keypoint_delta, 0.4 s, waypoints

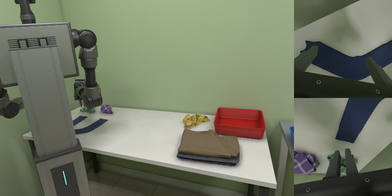R -565 511 1568, -18 93 33, -97 -10 -24, 12. L -768 512 1457, -16 94 30, 88 0 47, 110. Base. Camera 636, -2 30 95, 100 8 0

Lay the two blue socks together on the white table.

R499500499499500501499500501 L499499498499500500499500500 B519500475
